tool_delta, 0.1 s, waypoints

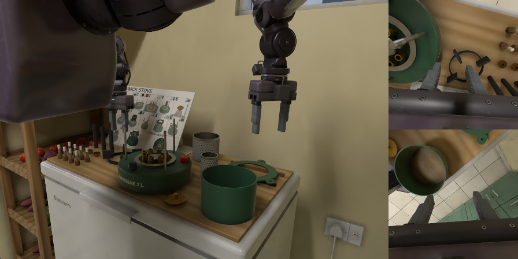R 196 164 659, -1 100 0, 94 1 35, 69. L -268 242 929, 0 100 0, -89 0 45, 44. Base. Camera 407, 0 25 97, 100 -2 0

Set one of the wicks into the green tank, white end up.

R500500500500500499501 L526571511500500445500 B500500500
